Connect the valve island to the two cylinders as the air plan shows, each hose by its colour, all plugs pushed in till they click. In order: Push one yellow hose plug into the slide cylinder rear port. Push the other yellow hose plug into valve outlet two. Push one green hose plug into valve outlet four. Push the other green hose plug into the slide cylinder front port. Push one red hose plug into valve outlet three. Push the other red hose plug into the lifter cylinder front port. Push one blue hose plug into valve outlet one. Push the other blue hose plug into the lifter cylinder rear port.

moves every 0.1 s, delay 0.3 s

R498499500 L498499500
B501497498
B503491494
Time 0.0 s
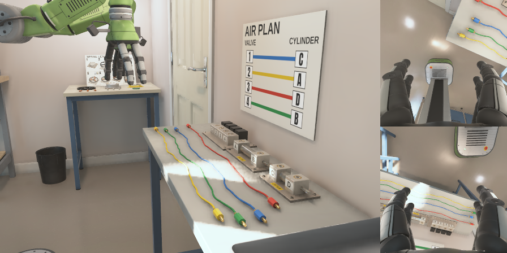C514 R455519466500600500440500580126t518426647i518574647m482574647r482426647e383484463 L438525557500600500560500420126t518574647i518426647m482426647r482574647e363478547

B505482488
R502501498 L502500498 B508472482
B511463476
B513456471
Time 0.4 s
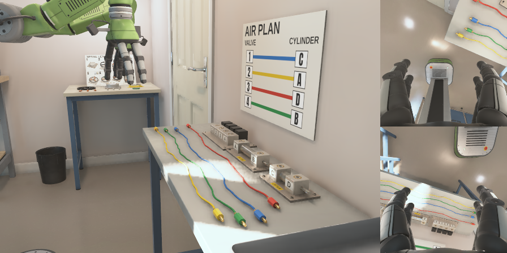C514 R456519464500600500441500580126t518426647i518574647m482574647r482426647e384484461 L440525555500600500560500420126t518574647i518426647m482426647r482574647e365478546

B514450467
B515445465
B516442463
B516441461
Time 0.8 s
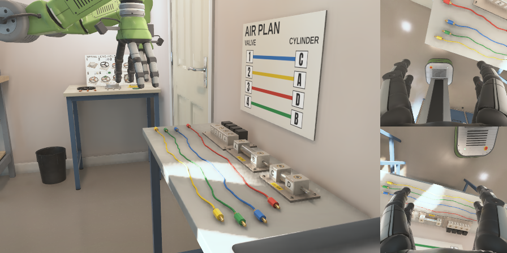C514 R468519444500600500447500585126t518426647i518574647m482574647r482426647e394484448 L459525536500600500553500415126t518574647i518426647m482426647r482574647e381478534

B516440460
B516442462
B515444464
B514448466
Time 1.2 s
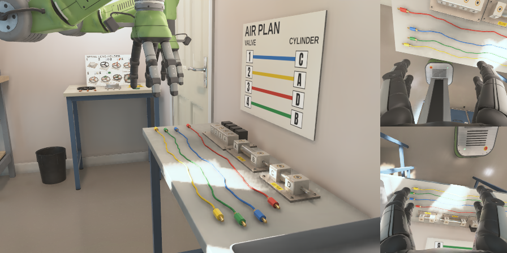C514 R482519412500600500457500590126t518426647i518574647m482574647r482426647e409484425 L483525504500600500544500410126t518574647i518426647m482426647r482574647e405478512

B513454470
B511462475
B509470480
B506479486
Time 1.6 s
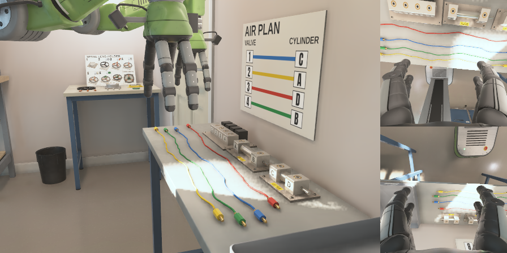C514 R492520380500600500466499594126t518426647i518574647m482574647r482426647e420484401 L503525472500600500534501406126t518574647i518426647m482426647r482574647e426478488

B504488492
hold
hold
hold
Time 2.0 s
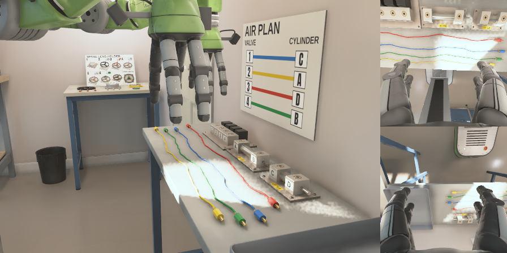C514 R495520364500600500471499596126t518426647i518574647m482574647r482426647e426484387 L511525455500600500529501404126t518574647i518426647m482426647r482574647e437478474

hold
hold
hold
hold
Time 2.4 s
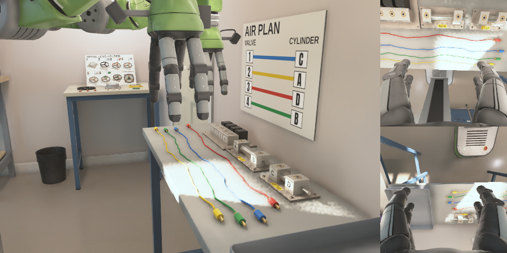C514 R495519365500600500471500596126t518426647i518574647m482574647r482426647e426484386 L511525456500600500529500404126t518574647i518426647m482426647r482574647e438478472

hold
hold
R505501501498497501500t500502500i500498500m500498500r500502500 L497503512502497499500t500498500i500502500m500502500r500498500
R511504499496494503500t500508500i500492500m500492500r500508500 L497509523505493497500t500492500i500508500m500508500r500492500
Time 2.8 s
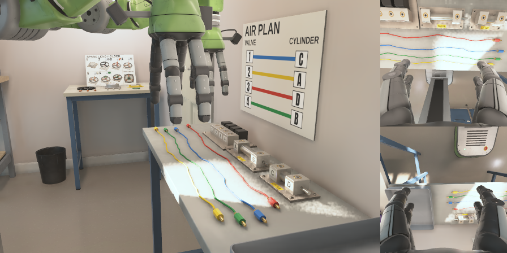C514 R495520363500600500471500596126t518426647i518574647m482574647r482426647e427484386 L512525455500600500529500404126t518574647i518426647m482426647r482574647e438478472

R512508502492488505500t500512500i500488500m500488500r500512500 L495514536509488495500t500488500i500512500m500512500r500488500
R509510506489483507500t500511500i500489500m500489500r500511500 L493517546511484494500t500489500i500511500m500511500r500489500
R505510509487480509500t500508500i500489500m500489500r500511500 L489516553513482493500t500492500i500511500m500511500r500489500
R502509511485478509500t500505500i500489500m500489500r500511500 L486514556514482492500t500494500i500511500m500511500r500489500
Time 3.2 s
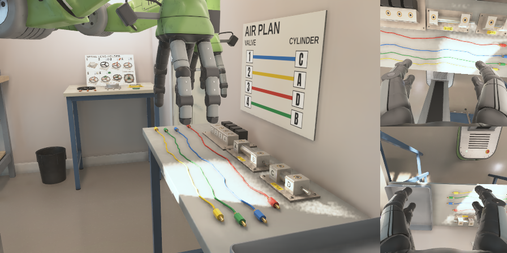C514 R498521363497600496466502594120t518432647i518568647m482568647r482432647e430484385 L511527461502600505535504407120t518568647i518432647m482432647r482568647e436480473

R501507511485477508500t500505500i500489500m500489500r500511500e504503509 L483512557514482492500t500495500i500511500m500511500r500489500
R502505511485477508500t500506500i500489500m500489500r500511500e503505509 L480509557514482491500t500495500i500511500m500511500r500489500e488511505
R503503512485478509500t500507500i500489500m500489500r500511500e504502509 L477506556515482491500t500493500i500511500m500511500r500489500e472516509
R504501512485478509500t500508500i500489500m500489500r500511500 L475502555515482489500t500492500i500511500m500511500r500489500e470517508
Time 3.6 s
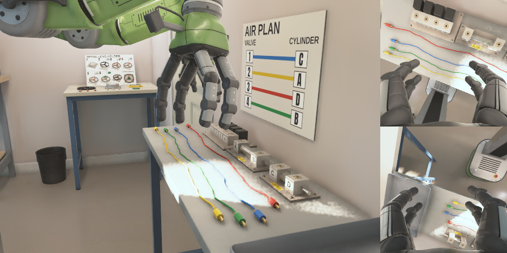C514 R501525366488596474438513577094t518443647i518553647m482553647r482447647e433483388 L507534484509597524559515421095t518557647i518446647m482446647r482554647e427488478

R505500513485477509500t500509500i500489500m500489500r500511500 L472500554515483489500t500491500i500512500m500512500r500488500e469517507
R506497514485477508500t500509500i500488500m500488500r500512500 L470494552516483489500t500491500i500512500m500512500r500488500e470514506
R507495515485478508500t500509500i500488500m500488500r500512500 L467491550516484489500t500491500i500512500m500512500r500488500
R507494516485478508500t500509500i500487500m500487500r500513500 L465488549516484489500t500491500i500512500m500512500r500488500
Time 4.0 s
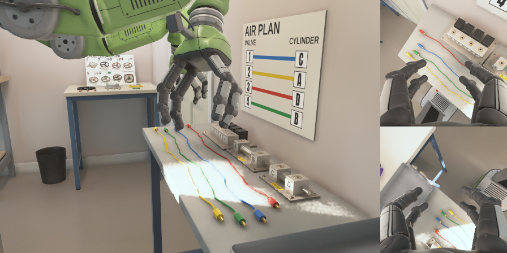C514 R503526370489586450415517549072t518452647i518540647m482540647r482460647e434484392 L497536508513588546580519443073t518548647i518460647m482460647r482540647e415495482

R508493518484478508500t500512499i500487499m500487499r500513499 L464483546516485488500t500488500i500512500m500512500r500488500
R508492520484478507500t500512499i500494499m500494499r500506499 L464480543517486488500t500488500i500506500m500506500r500494500
R508491521485480506500t500512500i500495500m500495500r500505500 L464478538516488489500t500487500i500505500m500505500r500495500
R507491520486482506500t500512500i500497500m500497500r500503500 L466478532514489490500t500496499i500507498m500507498r500493498
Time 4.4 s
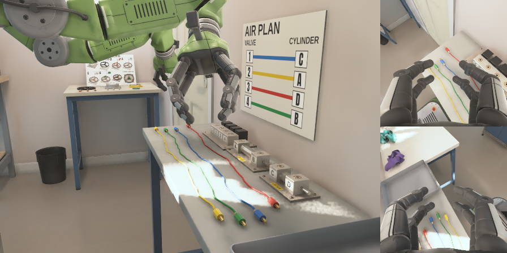C514 R507524376499571430402513515046t518464647i518525647m482525647r482475647e434484396 L484532530513574567593514466046t518536647i518474647m482474647r482526647e402501485

R506493516489486505500t500507498i500487496m500487496r500513496 L473481524512492491500t500486495i500523491m500523491r500477491
R504495512492489503500t500501500i500499500m500499500r500501500 L481485516509494494500t500496500i500499500m500499500r500501500
R502497506495494501500t500503499i500496499m500496499r500504499 L489491508505496497500t500490498i500509497m500509497r500491497
R501498502498497500500t500515495i500483493m500483493r500517493 L495495503503498499500t500503502i500489504m500489504r500511504
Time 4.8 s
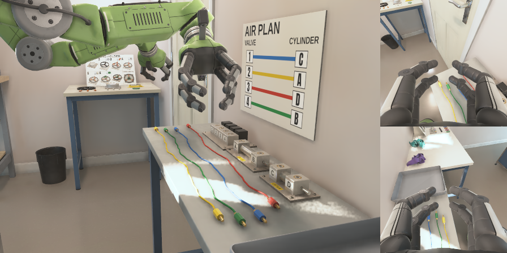C514 R511520386516554417402502483020t518481646i518516646m482516646r482484646e434484400 L468521546511555583599502485018t518521645i518487644m482487644r482513644e386503484

Rt500500501i500503501m500503501r500497501
R499499500500500500500t500496503 L499499500
Rt500493503 Li500496501m500496501r500504501
hold
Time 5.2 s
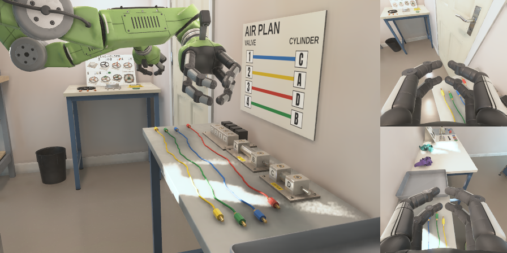C514 R512519387521550416403500476001t518489643i518506642m482507643r482493643e433484401 L465519549510550586599500489014t518517646i518487645m482487645r482513645e385504484

hold
hold
L498499499
R498500499
hold
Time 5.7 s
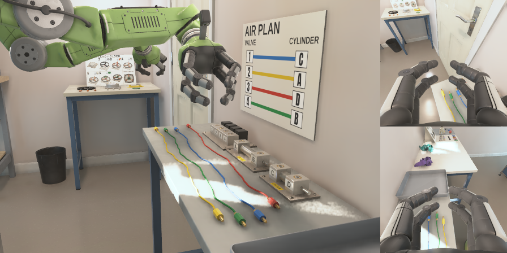C514 R512519387520550416403500477019t518482647i518517646m482517646r482483646e433484401 L465519549510550586599500489023t518520646i518481647m482481647r482519647e385504484

hold
hold
R499501499 L499501499
R499505499 L499505499e500506500
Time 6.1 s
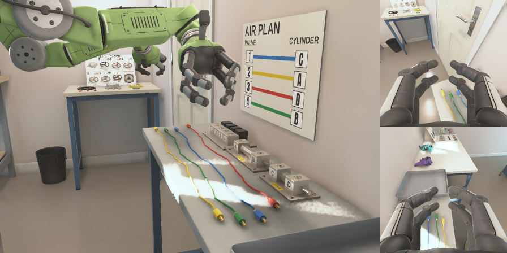C514 R512519387520550416403500477019t518482647i518517646m482517646r482483646e433484401 L465519549510550586599500489023t518520646i518481647m482481647r482519647e384504484

R499511500 L499511500e500512500
R499517500e500524500 L499517500e500519500
R499521500e500529500 L499522500e500523500
R499526499e500530500 L499526499e500527500
R499530499e500528500 L500530499500500499500e499527500
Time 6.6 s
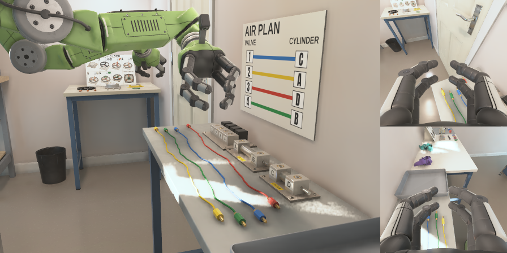C514 R512521387520550416403500477019t518482647i518517646m482517646r482483646e433486401 L465521549510550586599500489023t518520646i518481647m482481647r482519647e384506484

R499529499e500526500 L500528500e499525500
R499526500e500524500 L499526500e500524500
R499522500e500523500 L499522500e500523500
R499521500e500523500 L499521499e500523500
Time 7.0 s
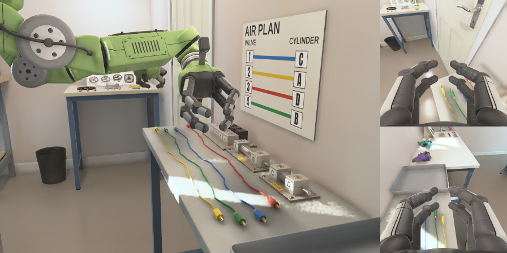C514 R512532387520550416403500477019t518482647i518517646m482517646r482483646e433499401 L465533548510550586599500489023t518520646i518481647m482481647r482519647e384517484

R499522500e500523500 L499522499e500523500
R499522499e500523500 L499522500e500523500
R499522499e500522500 L499521500e501522500
R499521500e500522500 L499520500e501522500
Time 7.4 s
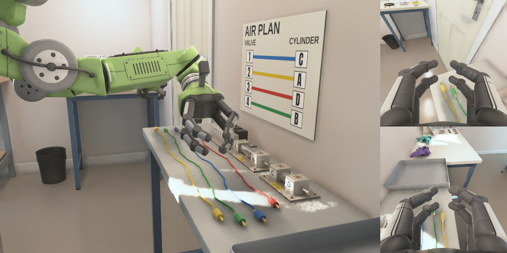C514 R512543387520550416403500477019t518482647i518517646m482517646r482483646e433509401 L465543549510550586599500489023t518520646i518481647m482481647r482519647e384527484

R499522500e500523500 L499522499e500523500
R500522500e500523500 L499522500e501523500
R500520499e500522500 L499520500e501522500
R499515499e500519500 L500514500e502520500
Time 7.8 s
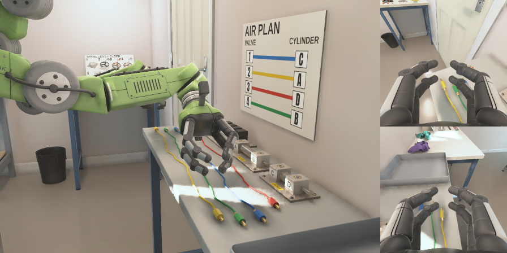C514 R512553387520550416403500477019t518482647i518517646m482517646r482483646e433518401 L465553549510550586599500489023t518520646i518481647m482481647r482519647e384536484

R499508500e500512500 L500508499e501513500
R499502500
hold
hold
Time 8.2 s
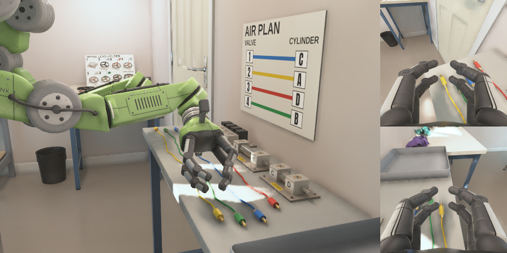C514 R512561387520550416403500477019t518482647i518517646m482517646r482483646e433528401 L465561549510550586599500489023t518520646i518481647m482481647r482519647e384546484

hold
R500508502500498500500 L499508500500501500500t500501500i500498500m500498500r500502500
R501516505500497500500 L500515501500502500500t500504500i500496500m500496500r500504500
R502521506500497500500 L500521501500503501500t500503500
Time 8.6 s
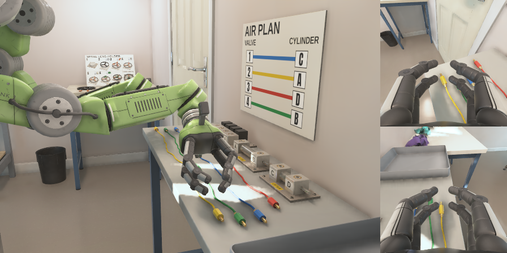C514 R512561387520550416403500477019t518482647i518517646m482517646r482483646e433529401 L465562548510550586599500489023t518520646i518481647m482481647r482519647e384547484

R502522505500497500500 L500522501
R500520503 L500520500500502500500
R499515501 L500515500
R499510500 L499509500
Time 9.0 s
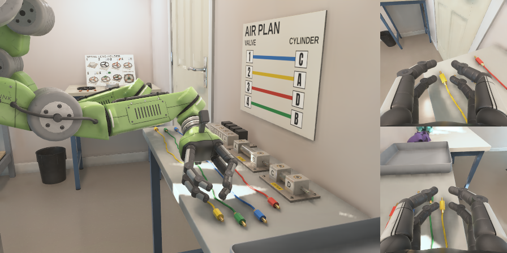C514 R512567389523550416404500474019t518482647i518517646m482517646r482483646e433531401 L465567549512550586599500486029t518523646i518478647m482478647r482522647e383548484

R499506499 L499505500
hold
hold
Rr500499500 Lm500499500
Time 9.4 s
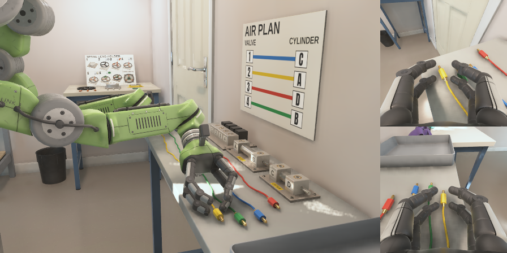C514 R513574390524550417404500472019t518482647i518517646m482518646r482483646e433534401 L466573549513550586599500485030t518523646i518477647m482477647r482523646e382549484

Lr500501500
Rm500501501r500499501
Rr500498501
hold
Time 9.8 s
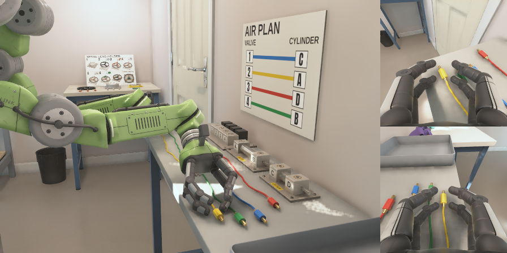C514 R513574390525550417404500472019t518482647i518517646m482518646r482483646e433534401 L466574549514550586599500484030t518523646i518477647m482477646r482523646e382549484

Rt500505500i500495500m500496500r500504500 Lt500495500i500505500m500504500r500496500
hold
Rt500505500i500495500m500495500r500505500 Lt500495500i500505500
Rt500505500i500495500m500495500r500505500 Lt500495500i500505500m500505500r500495500
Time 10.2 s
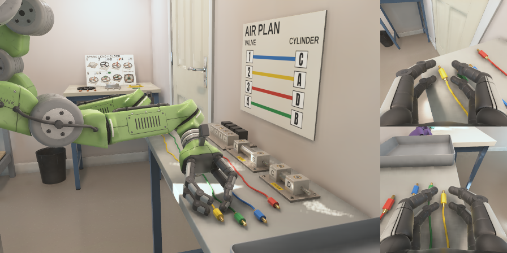C514 R513574390525550417404500472019t518482647i518517646m482518646r482483646e433534401 L466574549514550586599500484030t518523646i518477647m482477646r482523646e382549484

Rt500505500i500495500m500494500r500505500 Lt500495500i500505500
R500505499t500505500i500495500r500505500 Lt500495500i500505500m500505500r500495500
Rt500505500i500495500m500493499r500506500 Lt500495500i500505500m500506500r500495500
Rt500505500i500495500r500506500 Lt500495500i500505500r500495500
